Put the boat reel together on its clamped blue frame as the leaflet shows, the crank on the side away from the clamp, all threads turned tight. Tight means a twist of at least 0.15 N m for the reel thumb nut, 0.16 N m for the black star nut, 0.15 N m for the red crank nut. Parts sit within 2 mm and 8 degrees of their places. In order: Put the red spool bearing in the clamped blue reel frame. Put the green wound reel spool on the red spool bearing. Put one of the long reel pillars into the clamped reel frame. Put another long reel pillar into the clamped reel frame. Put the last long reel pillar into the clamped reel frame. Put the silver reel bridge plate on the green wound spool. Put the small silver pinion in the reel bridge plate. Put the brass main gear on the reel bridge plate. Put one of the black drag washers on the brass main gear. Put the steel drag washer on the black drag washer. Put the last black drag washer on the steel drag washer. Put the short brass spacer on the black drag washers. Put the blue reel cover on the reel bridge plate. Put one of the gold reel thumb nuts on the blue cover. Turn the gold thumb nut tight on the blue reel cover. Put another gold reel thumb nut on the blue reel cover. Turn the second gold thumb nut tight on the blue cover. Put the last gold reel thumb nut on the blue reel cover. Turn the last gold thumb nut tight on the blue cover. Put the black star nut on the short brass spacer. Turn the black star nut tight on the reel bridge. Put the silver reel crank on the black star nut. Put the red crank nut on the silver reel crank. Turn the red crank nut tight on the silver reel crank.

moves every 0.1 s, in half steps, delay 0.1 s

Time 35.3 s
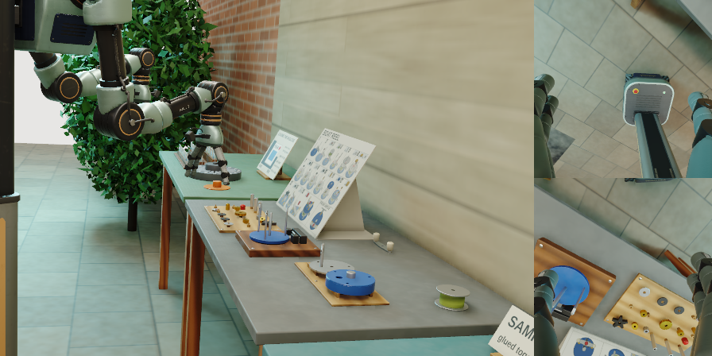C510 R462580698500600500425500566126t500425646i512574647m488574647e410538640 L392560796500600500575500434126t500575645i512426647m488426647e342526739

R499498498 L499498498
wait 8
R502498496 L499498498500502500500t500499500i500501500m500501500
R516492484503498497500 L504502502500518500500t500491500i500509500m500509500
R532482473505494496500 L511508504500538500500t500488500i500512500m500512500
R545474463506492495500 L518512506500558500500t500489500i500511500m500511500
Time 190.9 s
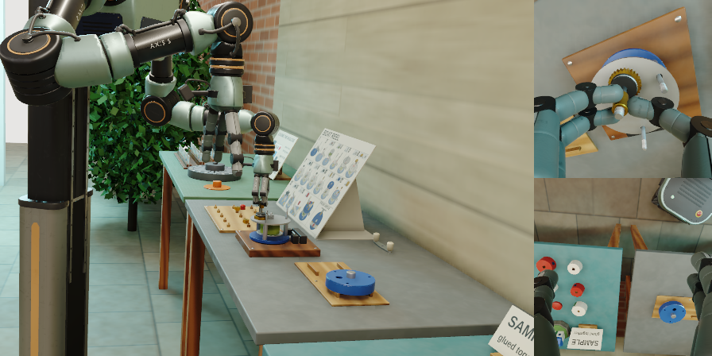C510 R483542525503600500463501593126t500425646i512574647m488574647e409506505 L502600694502600491518509598003t500512630i512492631m488491631e423534716

L498512501
L497502503
hold
hold
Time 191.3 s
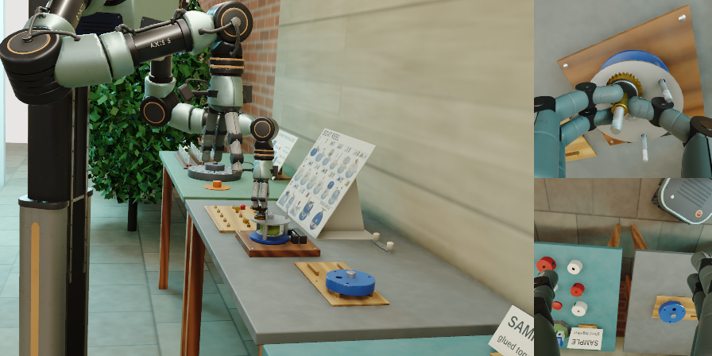C510 R483542526503600500463501593126t500425646i512574647m488574647e409506505 L502602694503600491518509598003t500511630i512492630m488491631e423535714

Lt500499500i500501500m500501499
Lt500501500i500499500m500499500
Lt500502500i500498500m500498500
Lt500503500i500497500m500497500
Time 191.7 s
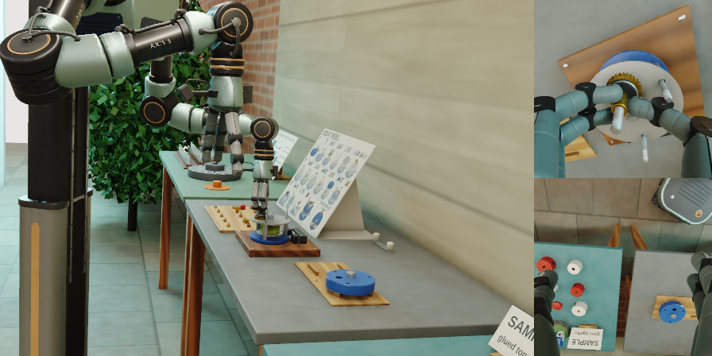C510 R483542525503600500463501593126t500425646i512574647m488574647e409506505 L502602694503600491518509598004t500512629i512491631m488490631e422535714

Lt500505501i500496500m500496500
Lt500505501i500496500m500496500
Lt500505501
Lt500504500
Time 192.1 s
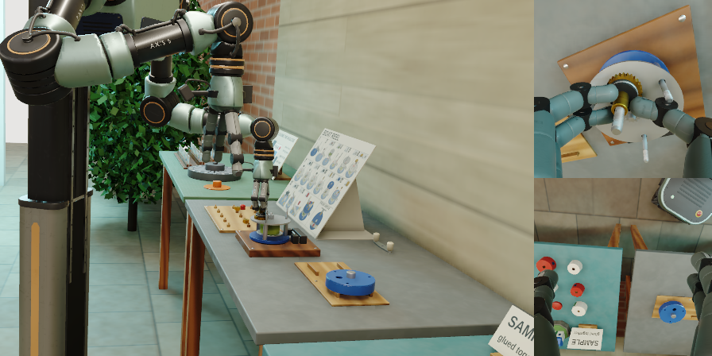C510 R483542525503600500463501593126t500425646i512574647m488574647e409506505 L502602694503600491518508598011t500515630i512487631m488486631e422535714

Lt500504500
hold
L498488501
L498470501504500502500
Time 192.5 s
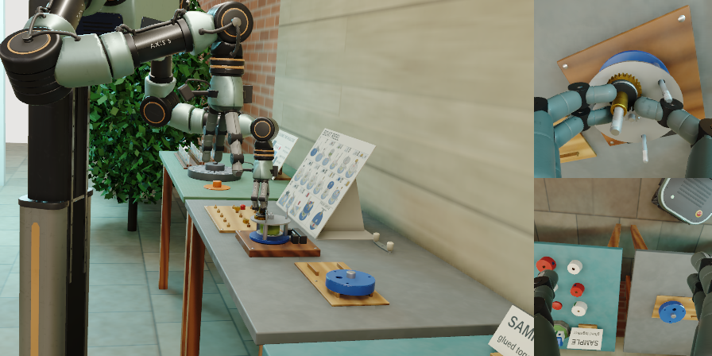C510 R483542526503600500463501593126t500425646i512574647m488574647e409506505 L502602694503600491518509598016t500519630i512486631m488485631e422535714

L498448501508500501500t500499500
L499432498511500501500t500497500i500499500m500499500
L499434498511500504500
L502448499508500504500
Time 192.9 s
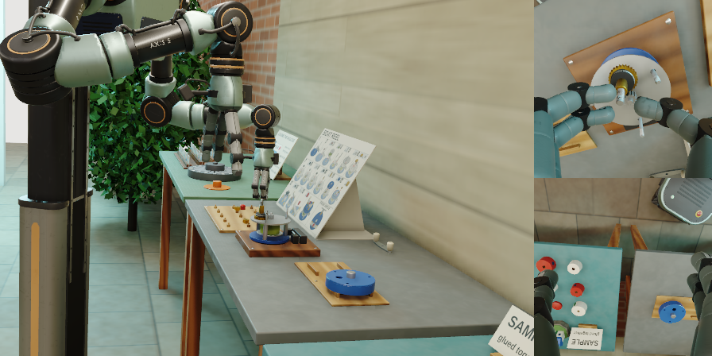C510 R483542526503600500463501593126t500425646i512574647m488574647e409506505 L502591694502600497518503598015t500518630i512486631m488485631e423535714

L500470500
L498486501501500502500
hold
hold
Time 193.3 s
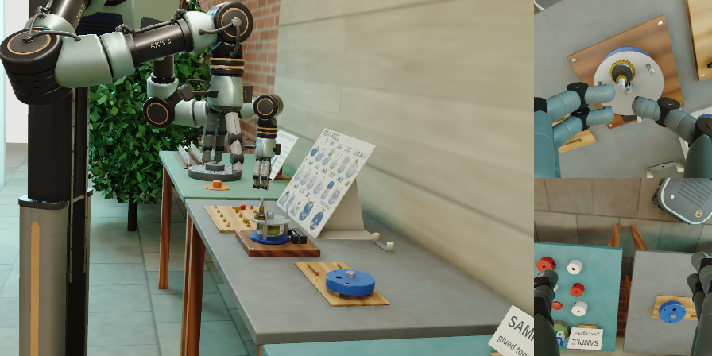C510 R483542525503600500463501593126t500425646i512574647m488574647e409506505 L502586694500600500518500598014t500517630i512485631m488485631e425535713

hold
Lt500503503i500497503m500497503
Lt500516513i500483512m500484512
Lt500536518i500462518m500462517
Lt500547514i500448513m500449513
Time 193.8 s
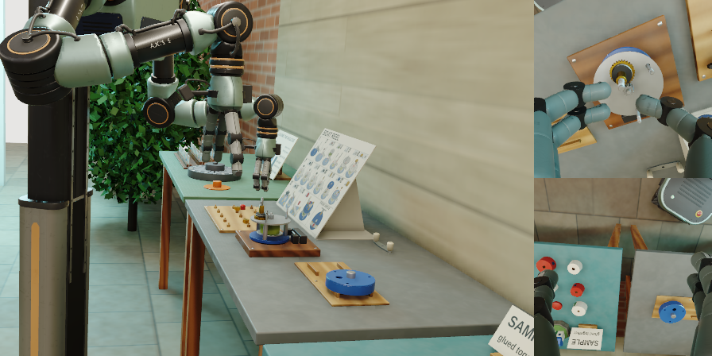C510 R483542525503600500463501593126t500425646i512574647m488574647e409506505 L502586694500600500518500598031t500525638i512477638m488476639e425535713

Lt500543504i500461505m500461505
hold
Lt500513497i500489497m500489497
Lm500493498
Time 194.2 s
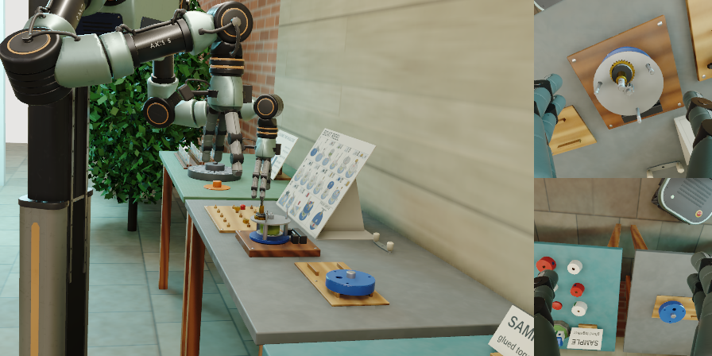C510 R483542526503600500463501593126t500425646i512574647m488574647e409506505 L502586694500600500518500598123t500572646i512432648m488432648e425535713

Lt500502499i500495499
Lt500500499i500499500m500499500
L498494501i500501500m500501500
L498486501t500499500
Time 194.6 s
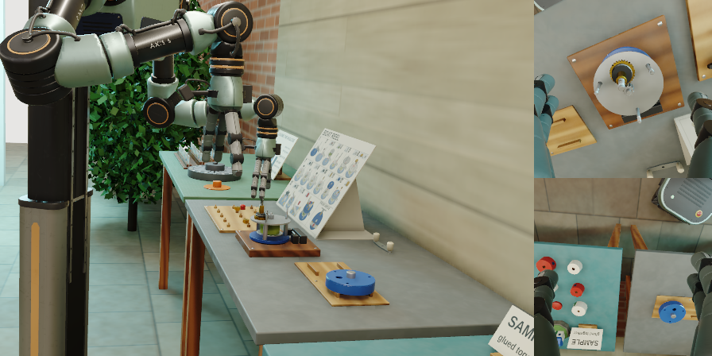C510 R483542526503600500463501593126t500425646i512574647m488574647e409506505 L502586694500600500518500598126t500574645i512426647m488426647e425535713

L498484501
hold
hold
hold
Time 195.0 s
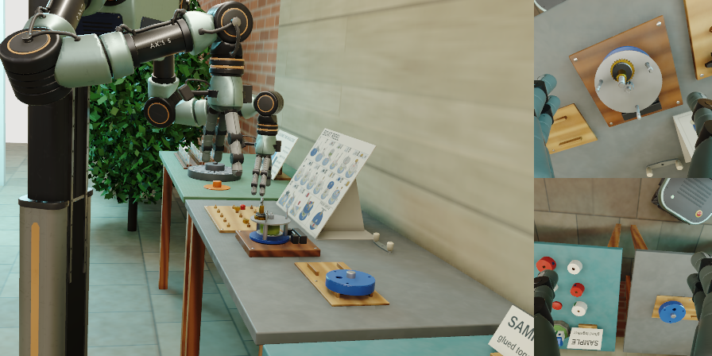C510 R483542526503600500463501593126t500425646i512574647m488574647e409506505 L502584694500600500518500598126t500574645i512428647m488428647e425535714

B501497501
B503490504
B507480508
B511469512
B515459516
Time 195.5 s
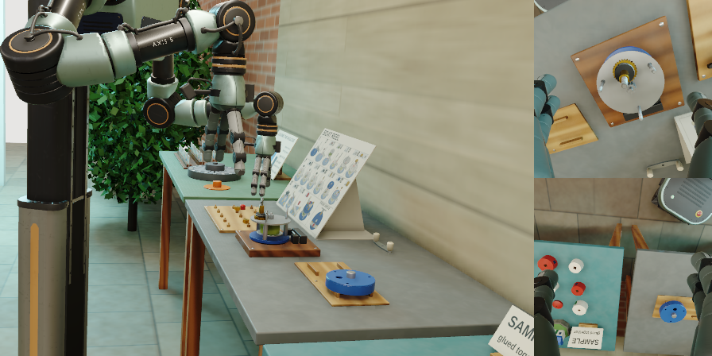C510 R485541524503600499462502593126t500425646i512574647m488574647e411506501 L502584692500600499517501599126t500574645i512428647m488428647e425535710

B517451519
B520444522
B521439524
B523437525
